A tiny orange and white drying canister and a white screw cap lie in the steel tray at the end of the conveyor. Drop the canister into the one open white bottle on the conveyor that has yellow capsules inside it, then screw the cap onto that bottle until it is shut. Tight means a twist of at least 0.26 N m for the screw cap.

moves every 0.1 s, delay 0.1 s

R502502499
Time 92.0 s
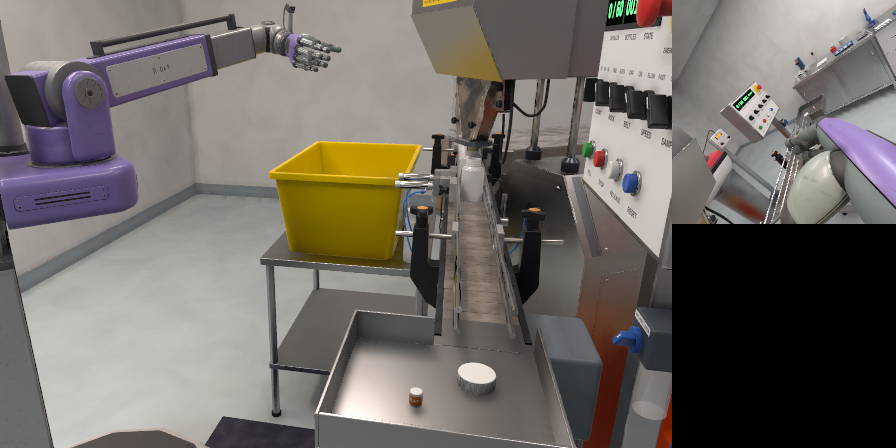C519 R497504596596521481479507402093t515490622i521603619m504605623r487605619l472601598e445500609

R505503495499500501500t500504500i500497501m500496500r500496500l500498501
R509506487496499502500t500507500i500494502m500493500r500493500l500495503
R515509475493498503500t500510500i500491503m500490500r500490500l500493504
R521513464490498505500t500510500i500490503m500489500r500490500l500493503
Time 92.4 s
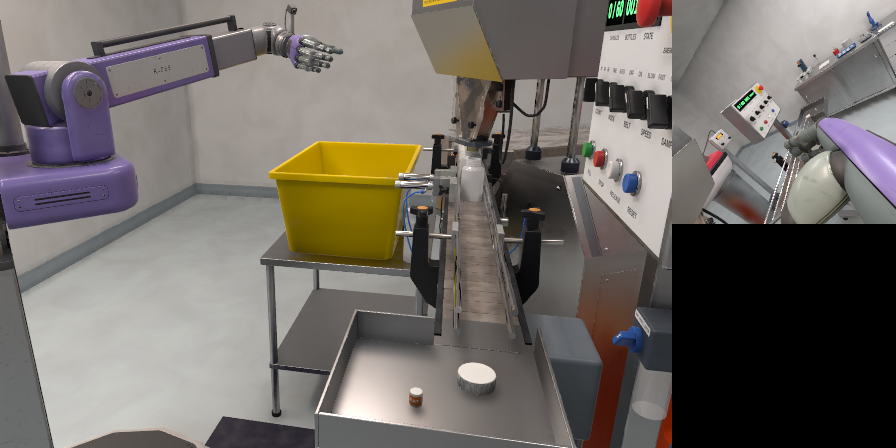C519 R498505592596522481480504402089t515496622i521599620m504600623r488600620l472598600e446501607

R527516455487498506500t500511500i500489502m500489500r500490500l501493503
R531519447484497507500t500511500i500489501m500489500r500489500l501493503
R533520443483497508500t500510500i500489501m500489500r500489500l500494502
R533521440482497509500t500507500i500490500m500489500r500489500l500493502
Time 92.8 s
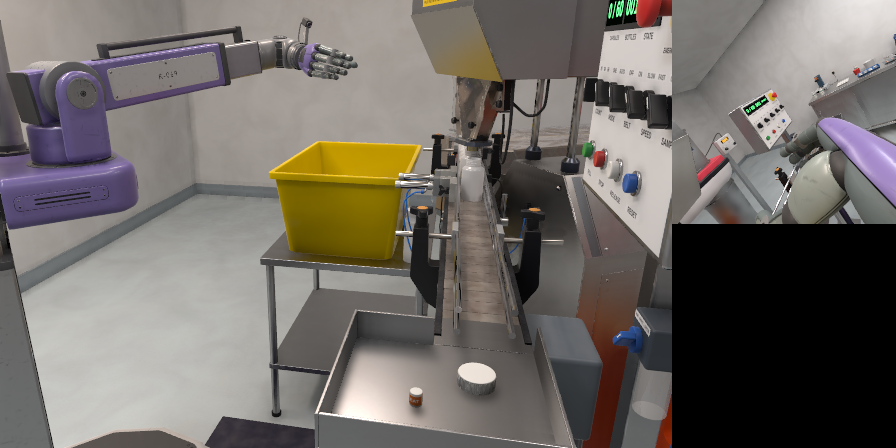C519 R509511573594527480484483403062t515509622i521585623m504586623r488586620l472589604e452508591

R533520440481498509500t500506500i500489500m500489500r500490500l500492502
R532520441481498509500t500505500i500491500m500489500r500489500l500493502
R533521441481498509500t500506500i500496500m500495500r500495500l500494502
R533521440481498509500t500507500i500496500m500496500r500496500l500493501
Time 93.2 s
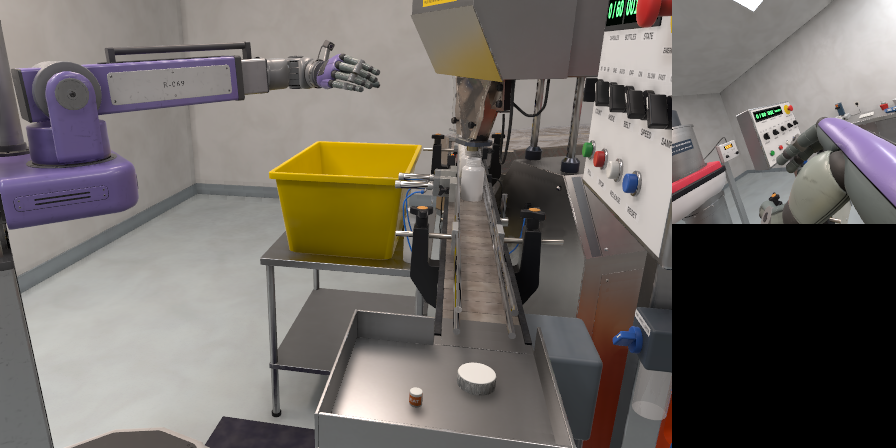C519 R521519549591532476491457410041t515517622i521573623m504572623r488573620l472580607e460519570

R532520439480499510500t500508500l500496501
R531520441480499511500t500501499i500495499m500497499l500495500
R531521440480498511500t501514495i500490498m500495498l500497500
R530521438481498512500t500502500i500501500m500501500
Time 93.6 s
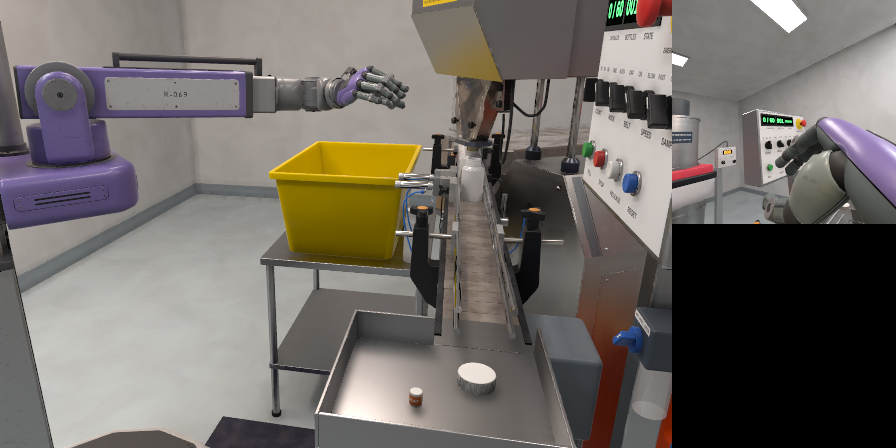C519 R534527524587538468501434425031t515523622i521568623m504569623r488571620l472573608e468528549

R528521437482497513500t500507499i500499500m500499500
R526520437482496514500t501510498i499496500m500498500
R523520435482494516500t500497501i500503500m500502500
R519519435483493517500m500503501
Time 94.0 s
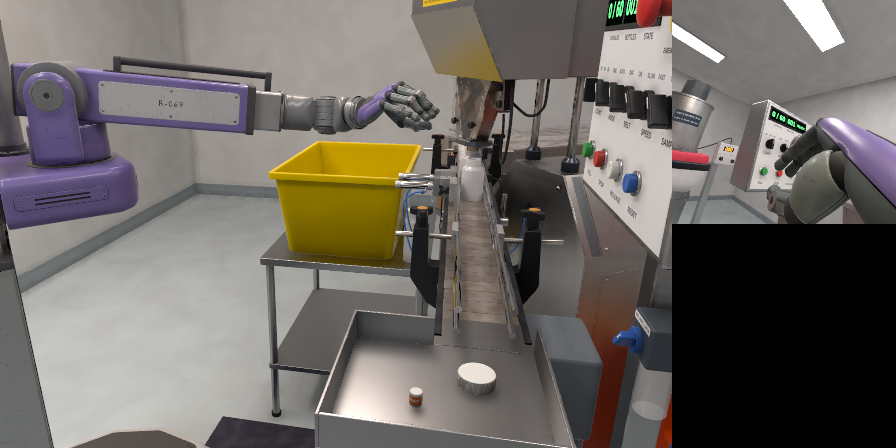C519 R544535498581544462518418445016t516534620i521564622m504567622r488571620l472572608e475535526

R514518434484491518500
R510517431484489519500
R505517430485488520500
R500517431485486520500
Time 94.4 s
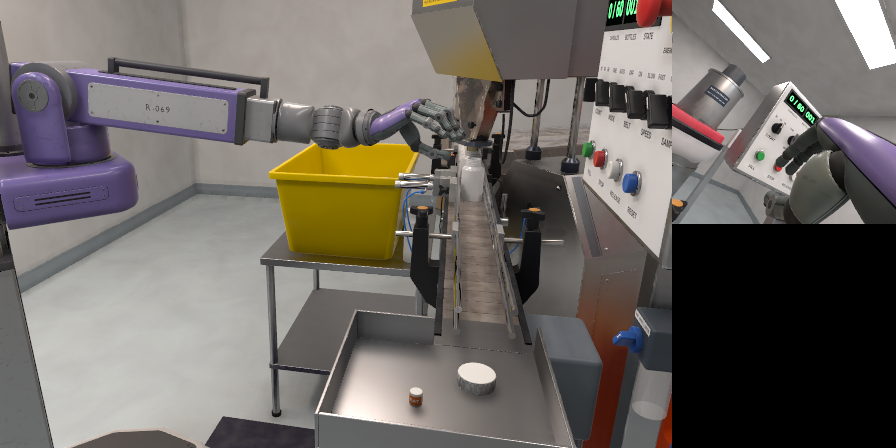C519 R548542471574555461546417468029t515526622i521570623m504570623r488571620l472572608e477537500

R495517432486485520500
R490518432487484520500
R486518431488483519500
R483518433489483517500
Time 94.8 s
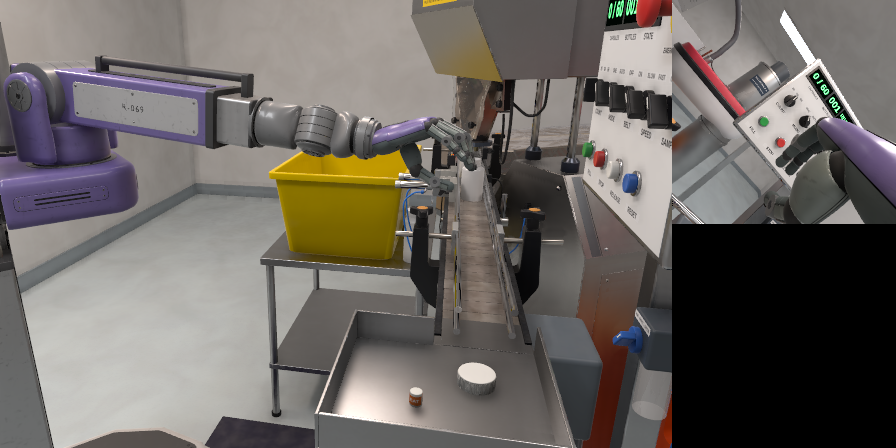C519 R545548443564567464571430496030t515526622i521570623m504570623r488571620l472572608e473534470

R481518434489481516500
R480518436489480517500
R479518436489479517500
R479519436490479518500
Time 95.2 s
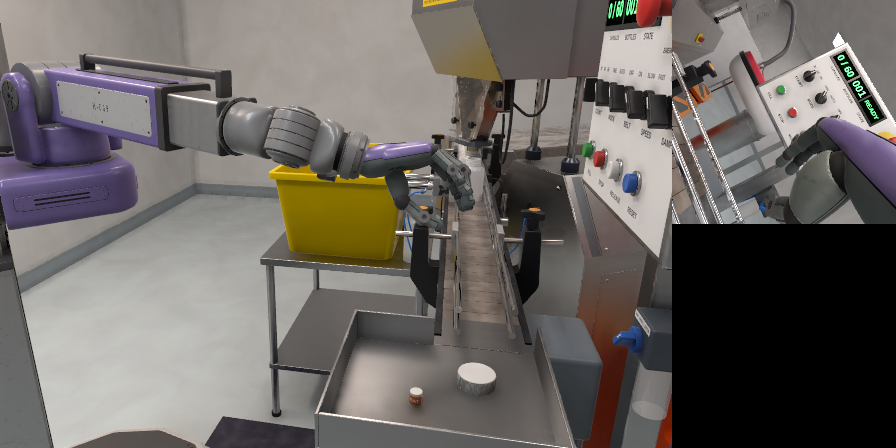C519 R536555416557576469582450528030t515526622i521570623m504570623r488571620l472572608e470531438

R479520437491478519500
R480520438491478521500
R482519444492480520500
R484518450494483519500
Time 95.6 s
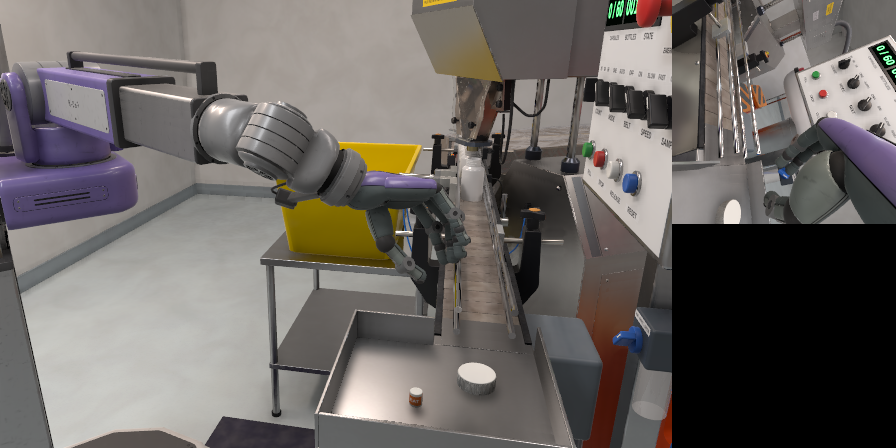C519 R527563391545586474578477558030t515526622i521570623m504570623r488571620l472572608e471527405

R487517459496487517500
R491517468497490514500
R495516479498493510500
R498516488499496506500
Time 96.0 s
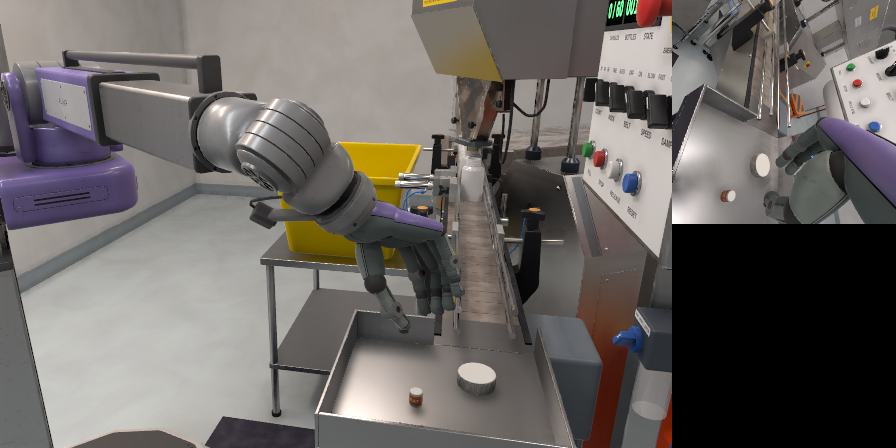C519 R520570375530592475569497573030t515526622i521570623m504570623r488571620l472572608e476525384

R500512495
hold
hold
hold
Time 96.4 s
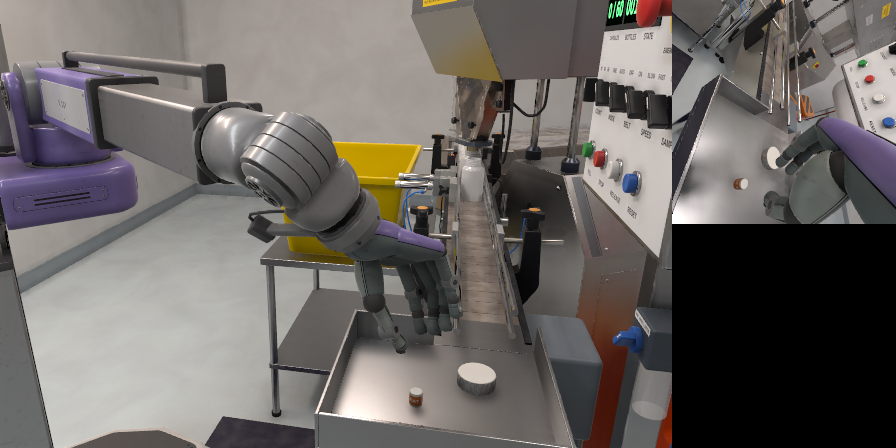C519 R520573373528593476567499574030t515526622i521570623m504570623r488571620l472572608e478528380

hold
hold
R503503499
R503504499
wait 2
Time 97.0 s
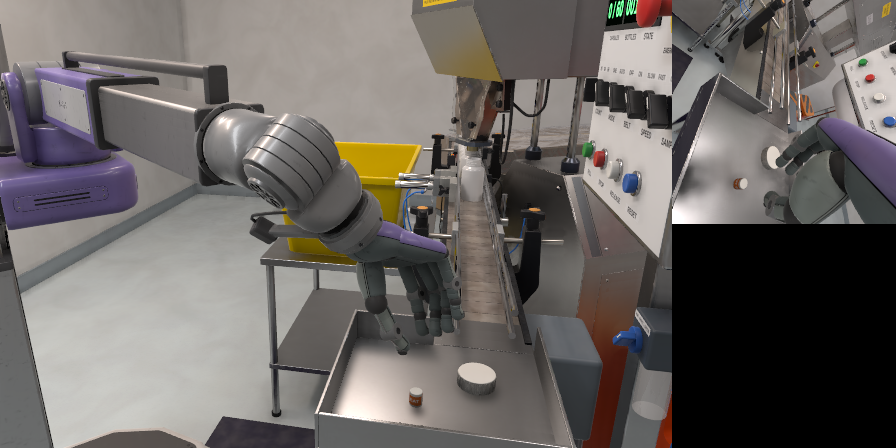C519 R520573373528593476567499574030t515526622i521570623m504570623r488571620l472572608e479528380

hold
R502513499
R503526499
R503535498
R503537498
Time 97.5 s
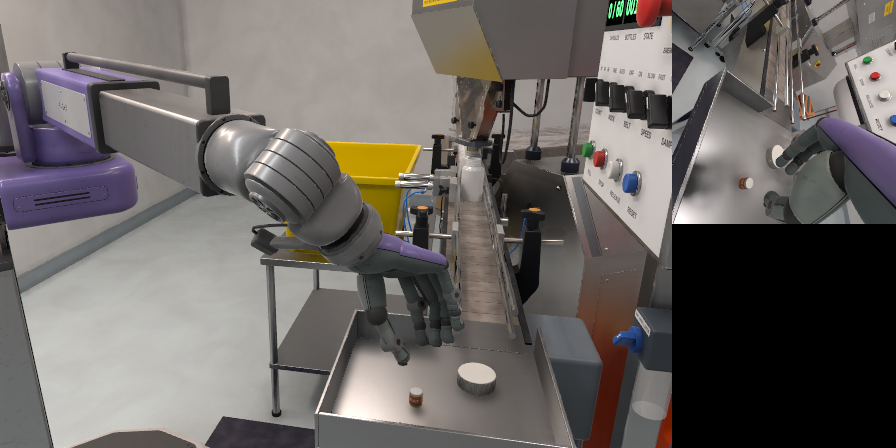C519 R520578373528593476567499574030t515526622i521570623m504570623r488571620l472572608e479532380

R502531499
R501523500
R501512500
hold
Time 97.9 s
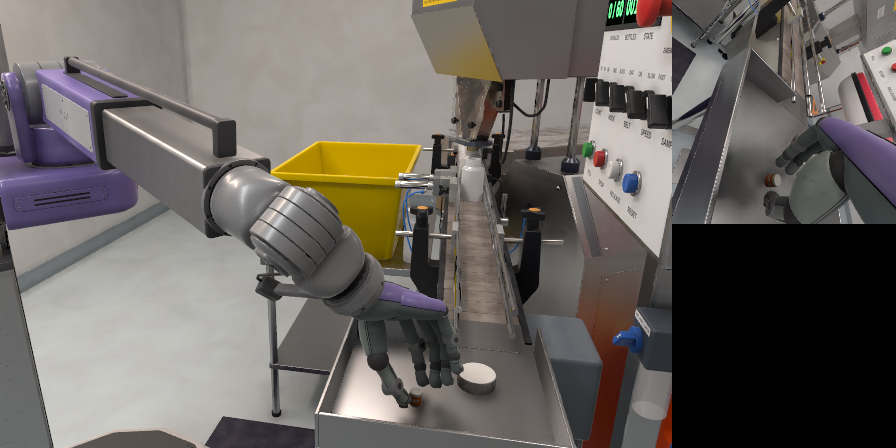C519 R521590373528593476567499574030t515526622i521570623m504570623r488571620l472572608e479542379

hold
hold
Rt500504500m500496499r500495500l500494500
Rt500505500i500498500m500494499r500494500l500492500
Rm500495500r500494500
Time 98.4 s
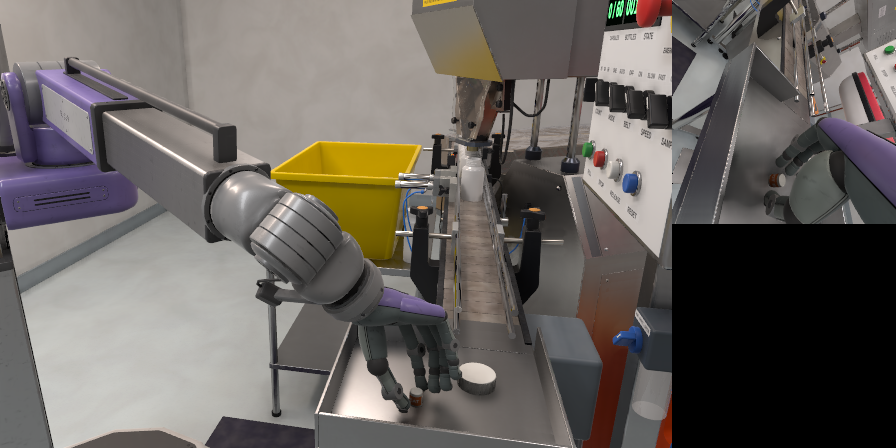C519 R521591373528593475567499574027t515527622i521570623m504568623r488568620l472569608e479543379

Rt500504500m500496500r500494500l500495500
Rt500504500i500498500m500496500r500494500l500496500
Rm500495500r500494500l500496500
Rt499504500m500496500r500494500l500497500
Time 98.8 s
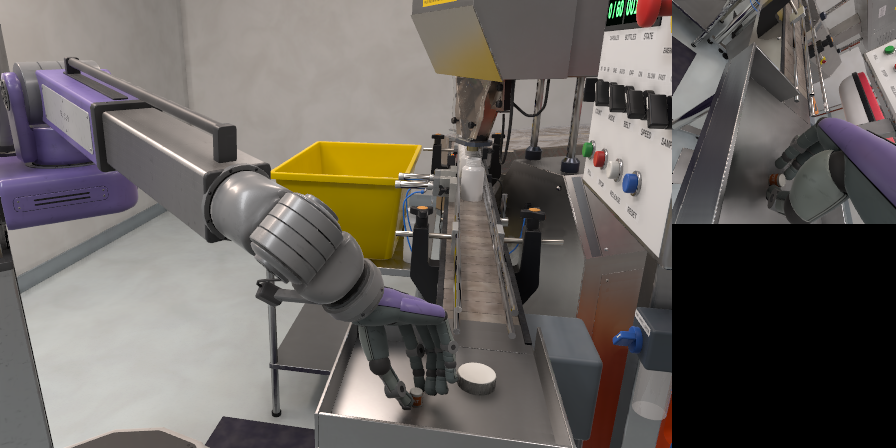C519 R521591373528593476567499574017t516533622i521567623m504562623r488560620l472562608e479543379

Rt499504500i500498500m500496500r500494500l500497500
Rt500504500m500496500r500494499l500497500
Rt500504500i500498500m500496500l500497500
Rt500504500i500498500m500496500l501497500
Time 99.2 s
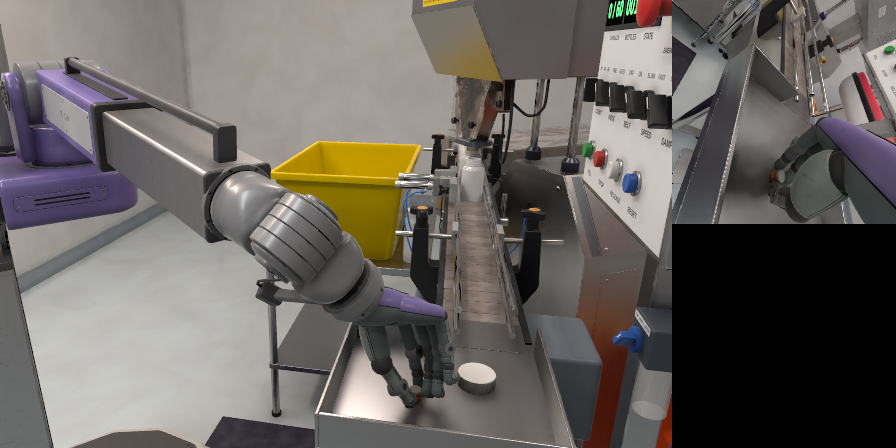C519 R521591373528593476567499574009t515537622i521565623m504557623r488553619l472558608e479543379

Rt500504500i500498500m500496500r500499500l501496499
Rt500500499i500500501r500501500l500498500
Rt501504498i500499500m500500499r500504500l500502500
Rt501509496i500496499m500500499
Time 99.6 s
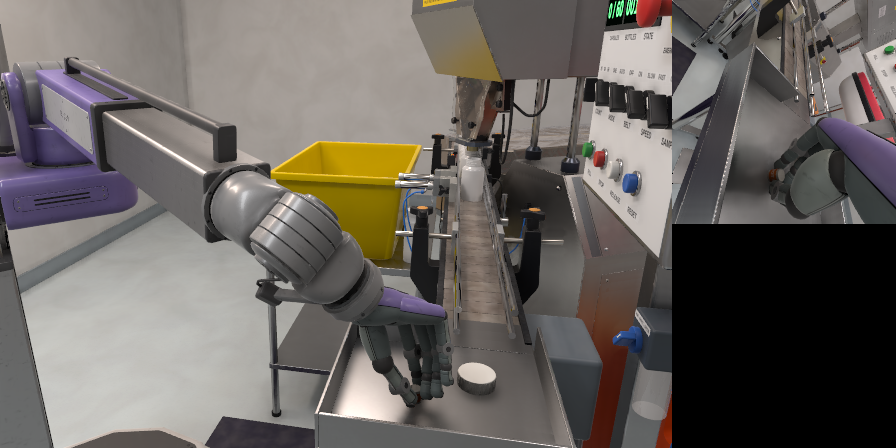C519 R521591373528593476567499574006t515539622i521565623m504554623r488552619l472555607e479543379

Rt501511496i500495499m500499499
R502496501
R503484503499501501500t501504499
R507470513499503504500i499493498r500499500
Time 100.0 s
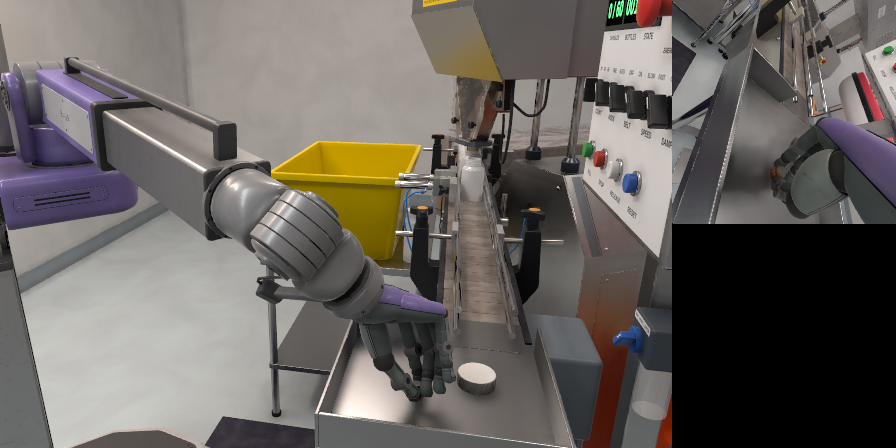C519 R521589373528593475567500574002t515543620i522566623m504553622r488556619l473558608e479542380

R512460527499506507500l500499500
R518459542498510509500t502505498
R522465551498513510500
R524474557499514511500
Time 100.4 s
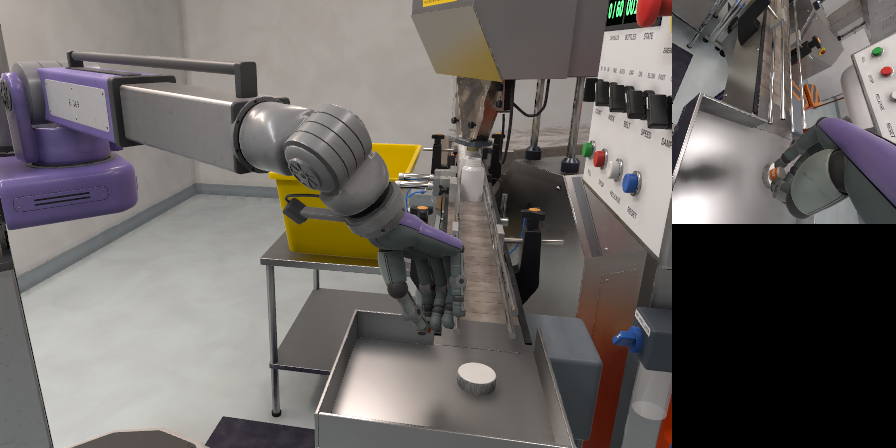C519 R526573386516594471574508566002t515542621i521566623m504553622r488555619l473557607e485527391

R524480560501514511500t502507498i499493499
R524486562502514510500t502508497i499492499m500499500
R525490562503514509500
R525493562503514509500t502508497i500491498
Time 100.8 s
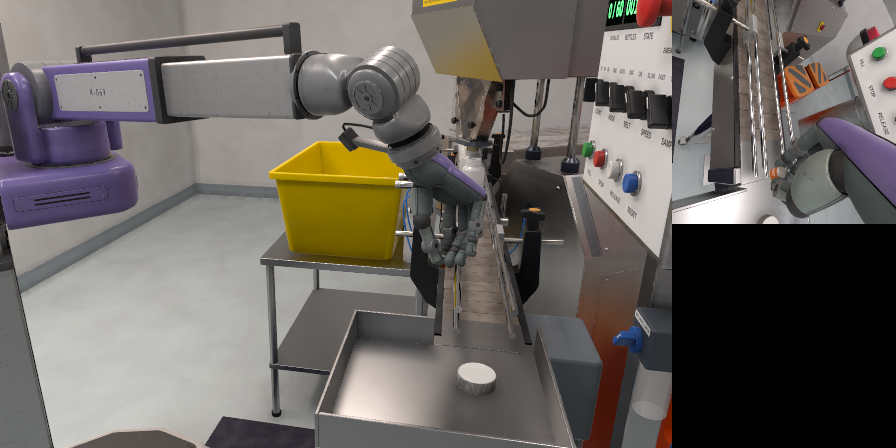C519 R534565410495596471584520551002t515542621i521566623m504552622r488555619l473557607e497516417

R524495563504515509500m500499500
R523496563505515508500t502509497i500491498
R523496562506516507500
R524496563507517505500
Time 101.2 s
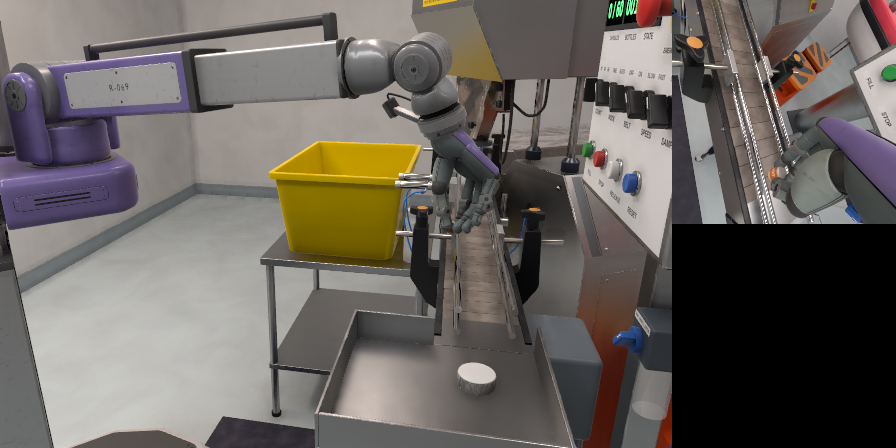C519 R543562437478595479590528533002t515542621i521565623m504552622r488555619l473557607e510512440

R523496561507517504500
R522496562507516503500
R521495562507517502500i499490498m500498499r500499500l500499500
R521496563507517501500
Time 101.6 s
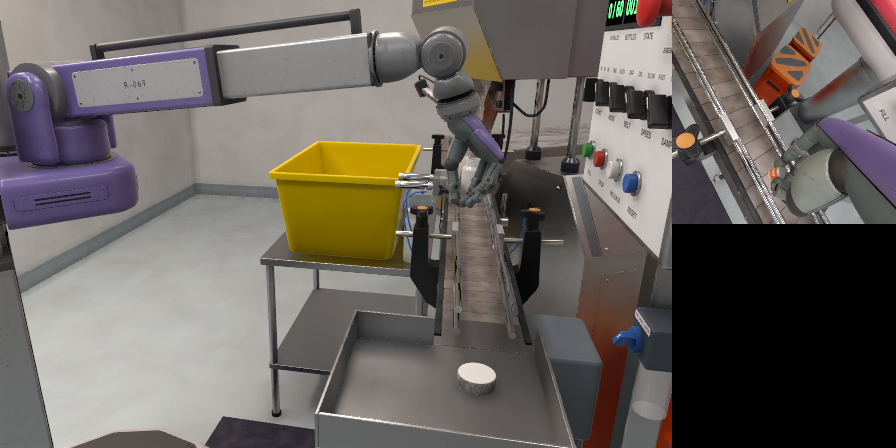C519 R551560463470595494594531514001t515543621i521566623m504552622r488555619l473557607e520509460

R521496562507517500500
R521497563507517498500
R520496563507517497500
R520497563507516495500
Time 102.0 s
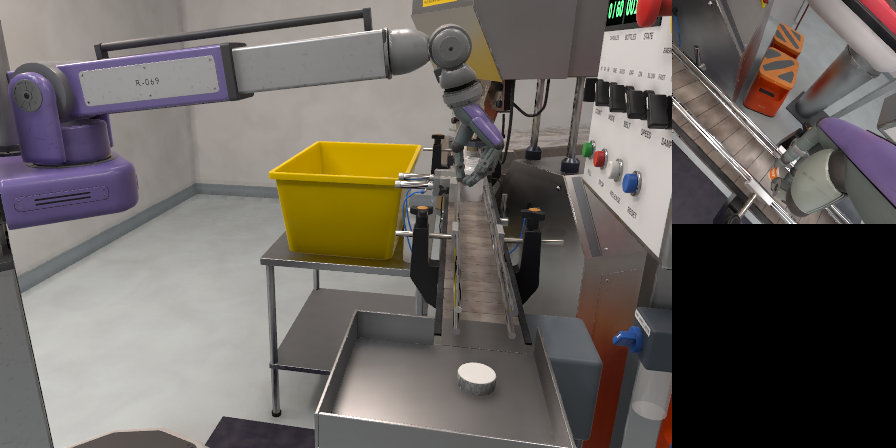C519 R559557489471595510595529494001t515542621i521566623m504551622r488554619l473556607e526507481

R520497563506516494500
R520497563506516493500
R520496563506515492500
R520497563505514491500
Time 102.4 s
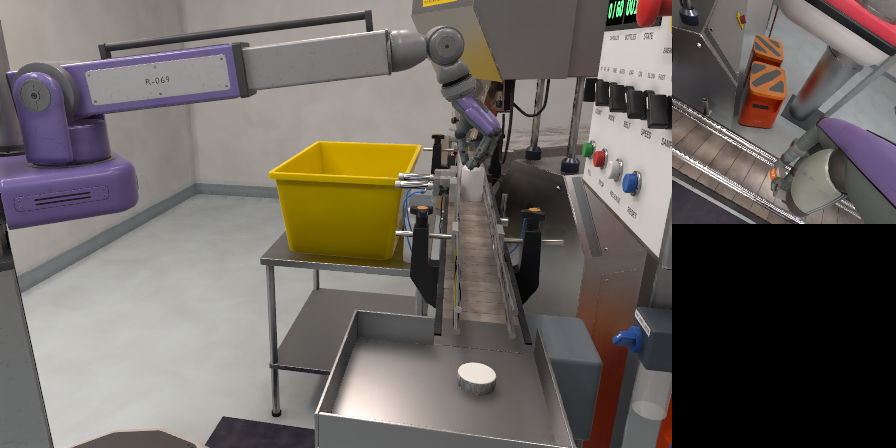C519 R567555515483596523594523475001t515542621i521566623m504551622r488554619l473556607e528507502

R520497564504514490500
R520497564503513489500
R520497564503512488500
R519497561503511488500
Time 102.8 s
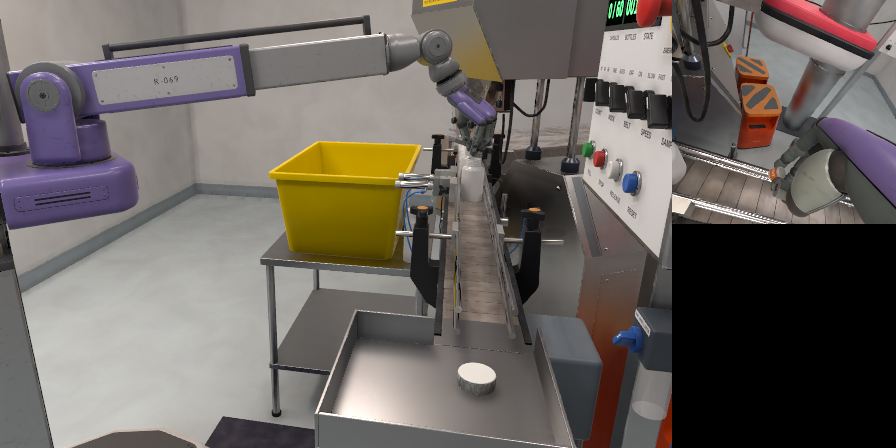C519 R575553542501596529590511458001t515542621i521566623m504551622r488554619l473556607e528507526

R517497554503509489500
R514497544502507491500
R511498532501505493500t503506498i499492499
R507500519501502495500t503505498m501500500
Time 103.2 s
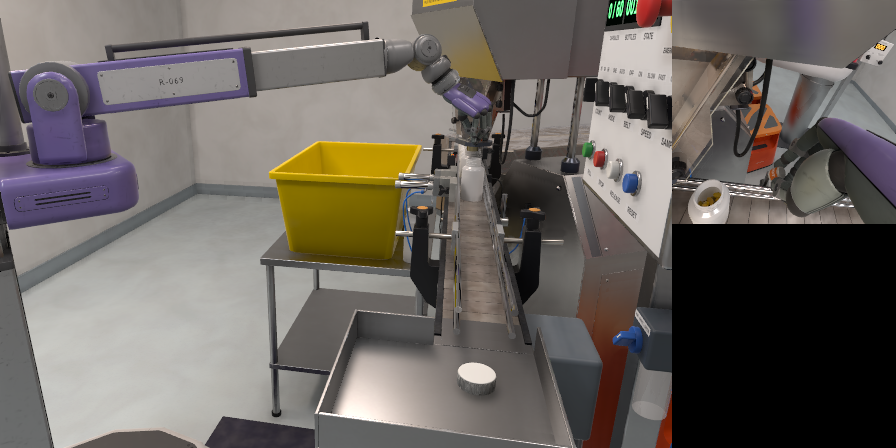C519 R582551563518593531585500448001t515542621i521566623m504551622r488554619l473556607e528509548

R504502507
Rt502505498i500493498
R502502499t501507498
Rm499500500
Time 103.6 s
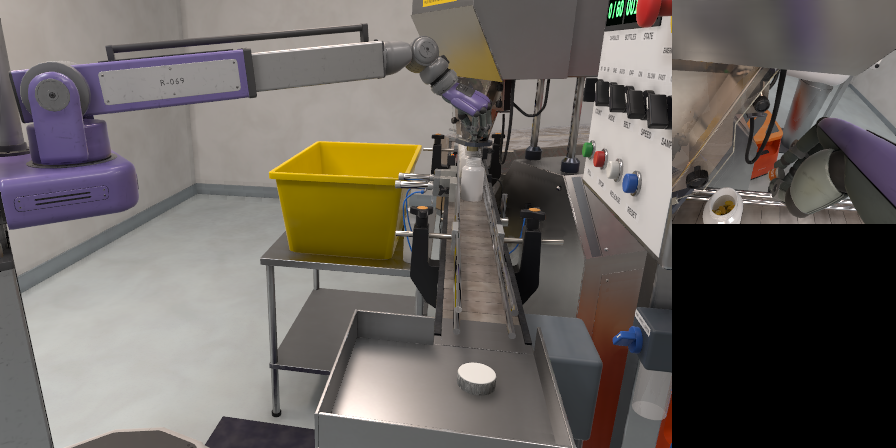C519 R583550566522593531585498447002t515541622i521565623m505551622r488554619l473556607e527510552

R502504504500501500500
R502508511500503501500t502507497
R503514519500504501500
R503521527500505500500t502505498i500495499m500501500
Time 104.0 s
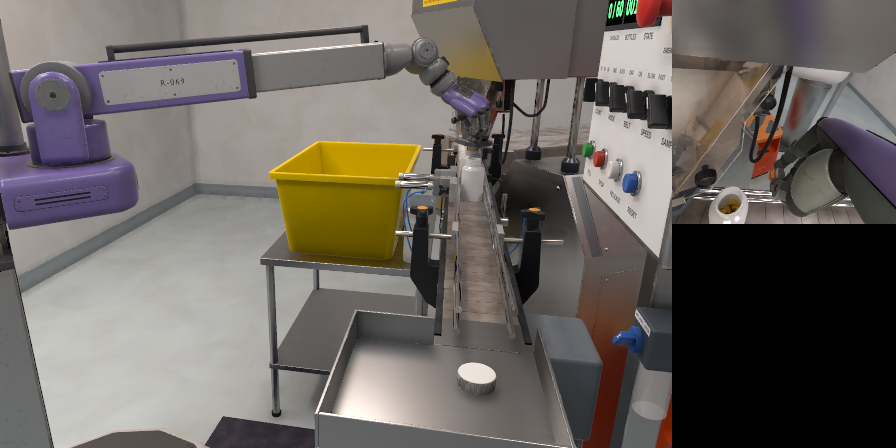C519 R583552569522593531583498445002t515541622i521565623m504551622r488554619l473556607e528511554

R503525528500504500500t502504499i500496499
R503524523500503500500
R502521516500502500500
R502517509
